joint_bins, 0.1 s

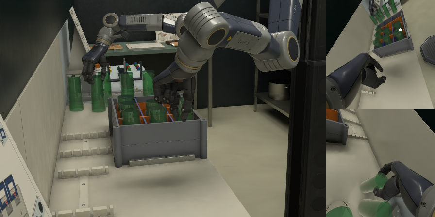R joints 30 50 -24 43 49 -69 -59, 638 -307 127, 0 0 -100, 77 64 0, 43, tips 15 19 124, 24 76 125, 6 76 125, -10 41 59, -21 40 54. L joints 53 49 -16 56 51 -109 -93, 465 455 192, 0 0 -100, -42 91 0, 5, tips 15 -32 124, 16 -61 125, 6 -43 74, -10 -40 66, -21 -39 60. Torso joints 723. Base. Camera 653 1382 475, -15 -95 -27, -99 17 -3

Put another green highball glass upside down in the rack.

129 129 128 135 127 122 133 74 128 128 128 128 128 128 128 128 128 128 128 128 128 128 128 128 128 128 128 128 128 128 14 128 128 128 128 128 128 128 128 128 128 128 128 128 128 128 128 128 128 128
